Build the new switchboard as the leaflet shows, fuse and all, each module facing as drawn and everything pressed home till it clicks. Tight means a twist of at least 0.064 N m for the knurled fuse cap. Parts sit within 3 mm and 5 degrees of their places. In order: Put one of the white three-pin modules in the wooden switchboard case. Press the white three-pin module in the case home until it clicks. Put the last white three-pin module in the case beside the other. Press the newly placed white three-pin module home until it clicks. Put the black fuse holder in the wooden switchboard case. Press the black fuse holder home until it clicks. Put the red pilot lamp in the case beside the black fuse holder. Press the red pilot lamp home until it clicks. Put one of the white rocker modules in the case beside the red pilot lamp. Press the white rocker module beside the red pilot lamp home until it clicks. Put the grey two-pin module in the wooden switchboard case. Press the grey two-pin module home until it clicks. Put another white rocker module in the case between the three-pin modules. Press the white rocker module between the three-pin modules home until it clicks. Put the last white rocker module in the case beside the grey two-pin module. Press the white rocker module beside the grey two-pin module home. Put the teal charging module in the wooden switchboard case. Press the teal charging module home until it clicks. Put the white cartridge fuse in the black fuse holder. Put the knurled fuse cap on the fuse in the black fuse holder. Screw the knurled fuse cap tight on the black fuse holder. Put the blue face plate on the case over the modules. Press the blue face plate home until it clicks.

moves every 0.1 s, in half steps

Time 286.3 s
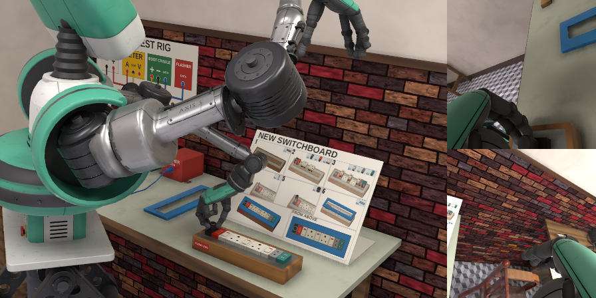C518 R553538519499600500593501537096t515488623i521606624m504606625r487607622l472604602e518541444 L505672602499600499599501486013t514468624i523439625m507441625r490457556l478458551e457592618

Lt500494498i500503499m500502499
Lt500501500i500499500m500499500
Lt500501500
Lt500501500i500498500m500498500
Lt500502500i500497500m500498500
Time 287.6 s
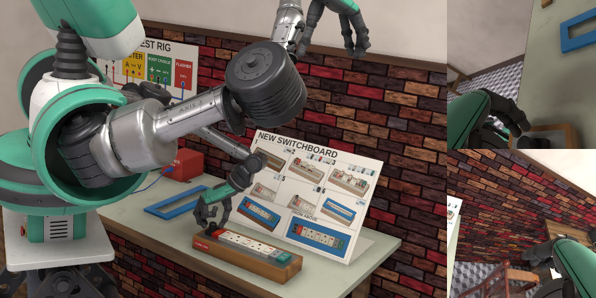C518 R553538519499600500593501537096t515488623i521606624m504606625r487607622l472604602e518541444 L505672602499600499599501487030t514476624i523431625m507430626r490459564l478460558e457592618

L500498500500454500500
L500498500500426500500l501500501
L501500502500406500500r500500501
L500500503500396500500e461508525
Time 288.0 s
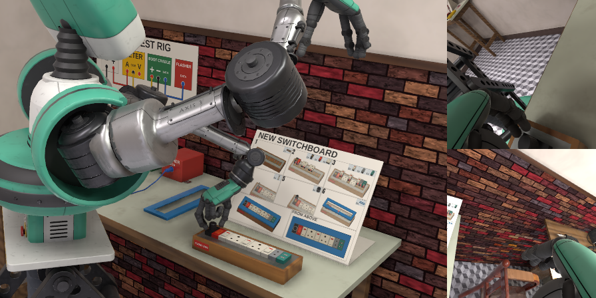C518 R553538519499600500593501537096t515488623i521606624m504606625r487607622l472604602e518541444 L505672602500600500593501536030t514476624i523431625m507430626r490459566l479460559e453595620

L500498503500392500500l500501501
L500498500500392500500
L500498500500392500500e424498541
L498498501499392498500
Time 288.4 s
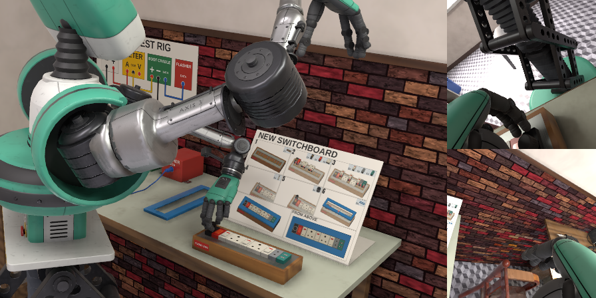C518 R553538519499600500593501537096t515488623i521606624m504606625r487607622l472604602e518541444 L505672602500600500548500588030t514476624i523431625m507430626r490460566l479461560e440596627

L498498501499392498500
L498498501499392498500e408480531
L498498501499394498500
L499498498499418498500
